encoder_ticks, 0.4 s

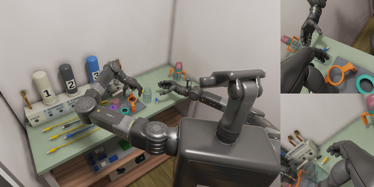R joints 70 4 -77 72 -118 16 -98, 539 252 962, -21 93 -30, 98 22 0, 87, tips 15 -4 124, 21 98 125, 4 97 125, -12 98 122, -28 98 105. L joints 88 76 -77 84 121 -80 -65, 451 419 961, 0 0 -100, -33 94 0, 76, tips 15 -1 125, 24 -92 126, 6 -92 126, -10 -40 66, -21 -39 60. Torso joints 256. Base. Camera -383 198 1703, 75 15 -65, 19 -98 -1
2847,2092,1167,2866,704,2229,930,87,15,-4,124,21,98,125,4,97,125,-12,98,122,-28,98,105,3044,2916,1171,2999,3422,1142,1310,76,15,-1,125,24,-92,126,6,-92,126,-10,-40,66,-21,-39,60,256,0,0,2048

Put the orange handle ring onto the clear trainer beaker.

2822,2053,1158,2817,682,2204,923,87,15,-5,125,21,98,126,4,98,125,-12,99,122,-27,99,105,3027,2920,1168,3001,3422,1158,1296,76,15,-1,125,24,-92,126,6,-92,126,-10,-40,66,-21,-39,60,256,0,0,2048
